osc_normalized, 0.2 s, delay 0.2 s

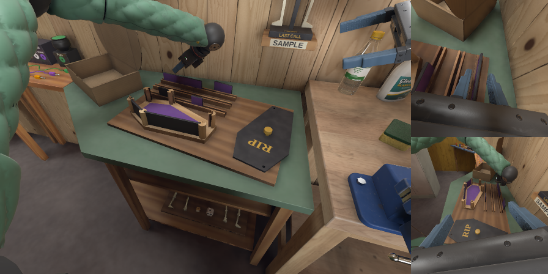R 614 -186 260, 20 90 -38, 96 -9 28, 110. L 898 289 41, 17 72 -67, 97 -23 0, 32. Camera 143 14 399, 71 15 -69, 20 -98 0

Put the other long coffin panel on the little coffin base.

[0.003, 0.001, -0.002, 0.000, 0.000, 0.000, -1.00, 0.004, 0.001, -0.093, 0.000, 0.000, 0.000, 0.43]
